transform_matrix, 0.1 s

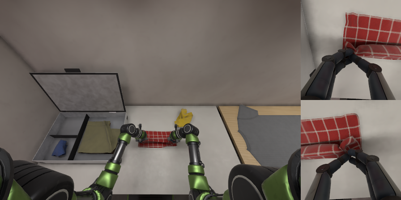R 404 -180 84, 6 0 -100, -2 -100 0, 0, tips 0 -11 145, 12 1 146, -12 1 146. L 408 69 84, 5 0 -100, -1 -100 0, 0, tips 0 4 145, 12 -4 147, -12 -1 146. Base. Head 0 52. Camera 108 0 979, 62 0 -79, 0 -100 0
right matrix: 0.998 -0.016 0.056 0.404 -0.016 -1.000 0.002 -0.180 0.056 -0.003 -0.998 0.084; gripper: 0.000; thumb: 0.000 -0.011 0.145; index: 0.012 0.001 0.146; middle: -0.012 0.001 0.146
left matrix: 0.998 -0.012 0.054 0.408 -0.012 -1.000 0.001 0.069 0.054 -0.002 -0.999 0.084; gripper: 0.000; thumb: 0.000 0.004 0.145; index: 0.012 -0.004 0.147; middle: -0.012 -0.001 0.146
base: 0.000 0.000 0.000
head: 0.002 0.906

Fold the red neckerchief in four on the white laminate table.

right matrix: 0.995 -0.016 0.098 0.375 -0.016 -1.000 0.002 -0.181 0.098 -0.004 -0.995 0.098; thumb: 0.000 0.001 0.139; index: 0.012 -0.007 0.142; middle: -0.012 -0.007 0.142
left matrix: 0.995 -0.012 0.097 0.379 -0.012 -1.000 0.001 0.069 0.097 -0.002 -0.995 0.098; thumb: 0.000 -0.010 0.138; index: 0.012 0.009 0.141; middle: -0.012 0.008 0.141
